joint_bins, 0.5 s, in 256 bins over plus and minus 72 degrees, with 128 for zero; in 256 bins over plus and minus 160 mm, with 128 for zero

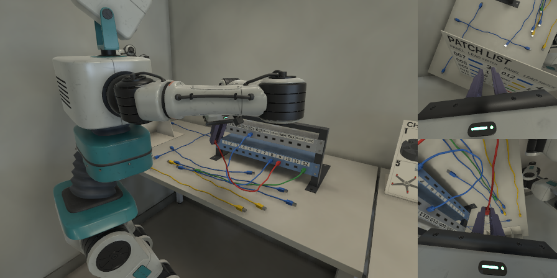R joints 96 57 -99 126 -88 55 -3, 400 -94 188, 16 48 -87, -95 31 0, 13. L joints 139 91 -121 87 -76 94 135, 414 525 269, 24 -24 -94, -70 -71 0, 23. Torso joints 345. Base. Camera -152 -754 530, 58 73 -36, 78 -62 0

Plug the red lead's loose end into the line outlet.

135 161 137 125 131 143 139 0 128 128 128 128 128 128 128 47 128 128 128 128
